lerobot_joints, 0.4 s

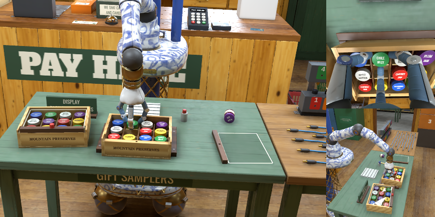R joints 9 60 14 71 -15 54 -50, 623 -5 59, -6 1 -100, 52 85 -3, 43, tips 0 -30 146, 25 15 146, -25 15 146. Torso joints 590. Base. Camera 1962 109 760, -90 0 -43, -2 100 4
{"j1.pos": 8.6, "j2.pos": 59.9, "j3.pos": 13.9, "j4.pos": 71.4, "j5.pos": -14.7, "j6.pos": 53.6, "j7.pos": -50.3, "grip.pos": 30, "thumb_x.pos": 0.0, "thumb_y.pos": -30.2, "thumb_z.pos": 146.0, "index_x.pos": 25.4, "index_y.pos": 14.6, "index_z.pos": 146.1, "middle_x.pos": -24.9, "middle_y.pos": 14.5, "middle_z.pos": 145.9, "t1.pos": 590.3, "forward.pos": 0.0, "left.pos": 0.0, "turn_left.pos": 0.0}

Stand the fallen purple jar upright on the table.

{"j1.pos": 8.6, "j2.pos": 59.2, "j3.pos": 14.0, "j4.pos": 71.5, "j5.pos": -14.5, "j6.pos": 54.2, "j7.pos": -50.3, "grip.pos": 31, "thumb_x.pos": 0.0, "thumb_y.pos": -30.4, "thumb_z.pos": 145.9, "index_x.pos": 25.2, "index_y.pos": 14.7, "index_z.pos": 146.0, "middle_x.pos": -25.0, "middle_y.pos": 14.8, "middle_z.pos": 145.9, "t1.pos": 590.3, "forward.pos": 0.0, "left.pos": -0.1, "turn_left.pos": 0.0}
